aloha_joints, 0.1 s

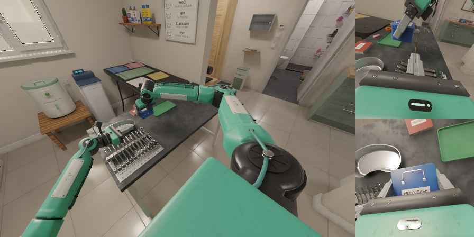R joints 78 55 -79 95 65 -70 43, 715 -352 153, 48 0 -88, -1 -100 -1, 90. L joints 48 2 -51 70 -76 43 -66, 650 -217 135, 6 -99 -14, -100 -6 0, 0. Torso joints 614. Camera 116 -63 614, 54 -54 -65, -71 -71 0
[0.833, 0.040, -0.897, 1.221, -1.331, 0.754, -1.148, 0.00, 1.367, 0.964, -1.377, 1.657, 1.129, -1.221, 0.748, 0.82, 0.614]

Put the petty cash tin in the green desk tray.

[0.835, 0.029, -0.900, 1.212, -1.333, 0.749, -1.150, 0.00, 1.367, 0.964, -1.377, 1.657, 1.129, -1.222, 0.748, 0.68, 0.614]
